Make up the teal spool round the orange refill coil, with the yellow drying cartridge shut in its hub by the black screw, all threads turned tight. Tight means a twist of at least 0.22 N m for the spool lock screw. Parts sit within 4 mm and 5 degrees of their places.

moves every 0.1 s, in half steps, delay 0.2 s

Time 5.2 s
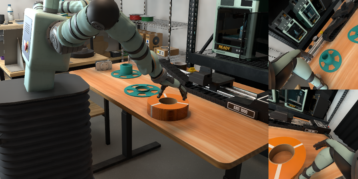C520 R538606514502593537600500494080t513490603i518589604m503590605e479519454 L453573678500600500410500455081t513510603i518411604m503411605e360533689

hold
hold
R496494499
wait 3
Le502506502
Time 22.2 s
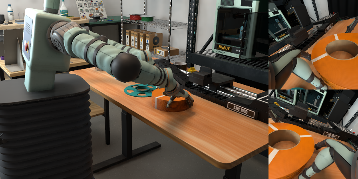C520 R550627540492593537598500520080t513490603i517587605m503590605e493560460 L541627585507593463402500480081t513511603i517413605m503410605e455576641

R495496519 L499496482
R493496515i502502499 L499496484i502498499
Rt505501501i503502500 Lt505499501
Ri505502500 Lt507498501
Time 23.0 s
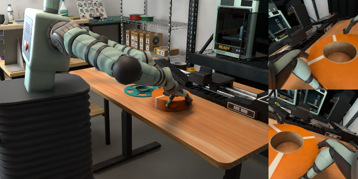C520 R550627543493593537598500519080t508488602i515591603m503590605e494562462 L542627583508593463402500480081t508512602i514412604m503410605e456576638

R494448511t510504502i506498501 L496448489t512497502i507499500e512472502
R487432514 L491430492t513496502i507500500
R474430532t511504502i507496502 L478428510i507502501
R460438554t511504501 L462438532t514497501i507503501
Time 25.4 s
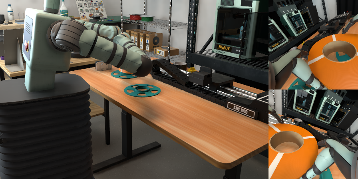C520 R506606625493593536598500520080t511488602i518591603m503590605e508578531 L497606665508593464402500480081t512512603i517409603m503410605e401556694

R466488592t514506501i505486504e462482589 L474488569i505517504
R466488592t514506501e458478588 L476488569t514487503
R468488592t513505500i505486503e453472585 L478490569t515487503
R472490593e447466582 L480490570t515486503i506517504
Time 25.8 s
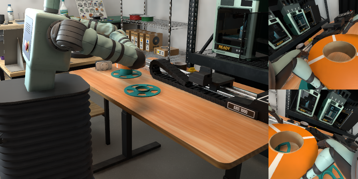C520 R500605644493593535598500520080t511488602i518591604m503590605e501576550 L491605684508593463402500480081t512512603i517410603m503410605e392552695

R473490585i505485503e444464576 L485488564
R475488575t511506501i505485504e448456568 L489490555t514485503
R480488557i505484504e460452554 L492492537
R485488538t509507502e469460537 L495490517
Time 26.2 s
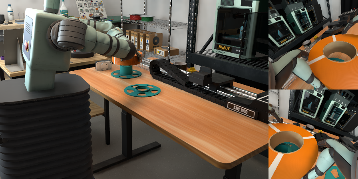C520 R495605663493593535598500519080t510486601i517589604m503590605e491570567 L486604702508593463402500480081t513513602i517411604m503410605e390553695

R490490521t508508502e480476523 L500490500t513484504
R490490508t503509502e488488512
Rt508508502
Lt513485503i506516503
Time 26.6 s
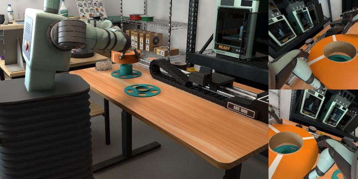C520 R494604669493593536598500519080t509486600i517588604m503590605e486562574 L485604709507593463402500480081t513513602i517411604m503410605e390554695

Ri507484503
hold
Lt512485504
Ri507484504 Lt511485504
Lt511486504i507516504
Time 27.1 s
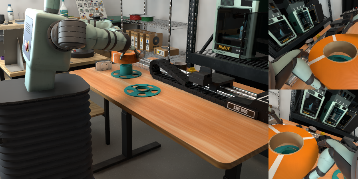C520 R494604669493593536598500518080t507487600i517589604m503590605e486562574 L485604709508593464402500479081t513514602i517412604m503410605e390554695

Ri508484504 Lt511486503
Li507515503
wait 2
Lt510487503i506515503
Lt510488503
Lt510489502
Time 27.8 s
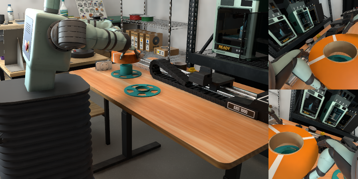C520 R494604669494593536598500518080t508487600i517589604m503590605e486562574 L485604709508593464402500479081t512512602i518411604m503410605e390554695

Lt510490502
Ri508484503 Lt510491502
Lt510493501
Lt509494501
Ri508484504
Lt510495500
hold
Lt508495501
Lt507494501
Lt503492501
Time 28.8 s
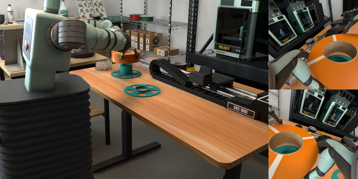C520 R494604669494593536598500518080t508487600i518589604m503590605e486562574 L485604709508593464402500479081t512513601i518411604m503410605e390554695

Lt506492502
Rt508507502i507484503 Lt505492502i507515503
Lt507493502
Lt507493502
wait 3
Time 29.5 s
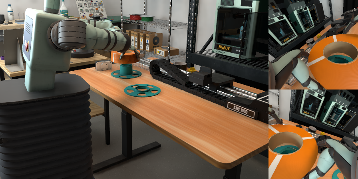C520 R494604669494593536598500518080t509486600i518588604m503590605e485562574 L485604709508593464402500478081t510513601i517412604m503410605e390553695

Li508515503
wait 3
Ri506485503
Li508515503
hold
hold
R494506501e495494505 L503504482
R496520501502496502500e495490503 L505516481500504502500
R498522502e495490505 L505522481
R496520501502496500500e493490507 L503520482i508515503
R491514503e490492508 L501514482
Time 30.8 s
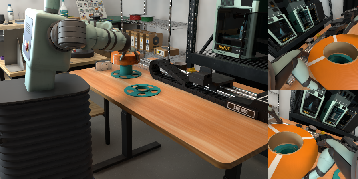C520 R494607669493593536598500518080t509487600i518588604m503590605e486561574 L485607709507593464402499478081t510513601i518412604m503410605e391555695

R491508503e488492508 L501508482
R493508503e488494508 L503508482
R493506503e488496508 L503506482
Re488500508 L503506482
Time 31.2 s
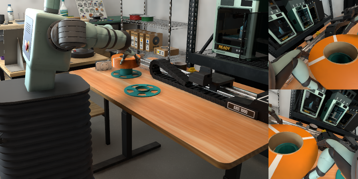C520 R494612669493593537598500518080t509486600i518588604m503590605e486560575 L485612709507593464402499478081t510513601i518412604m503410605e391557695

hold
Ri505485503
R495504503i504485503
Rt506507502
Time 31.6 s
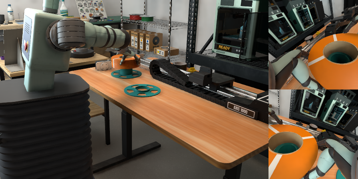C520 R494613669494593537598499518080t509487600i519589604m503590605e485559575 L485613709508593464403500478081t509513601i518412604m503410605e392558694

Rt503507502
Rt507507502
Li507515503
R495504503
Ri503485503
Rt504508502
Rt503508502
Rt507507502
Ri505485504 L503490484500506500500
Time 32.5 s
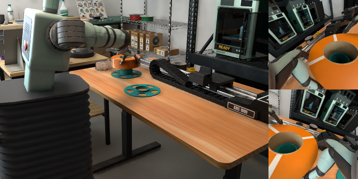C520 R494613669494593537598499518080t508487600i517588604m503590605e485559575 L485614708508593464402500478081t510513601i518412604m503410605e392558694

Li506515503
hold
Ri506485503
hold
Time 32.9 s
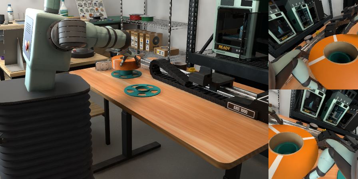C520 R494614669493593537598500518080t507487600i516588604m503590605e485559575 L486614708507593464402499478081t510512601i518412604m503410605e392558694

Ri507485503
hold
hold
R493484503 L501482484
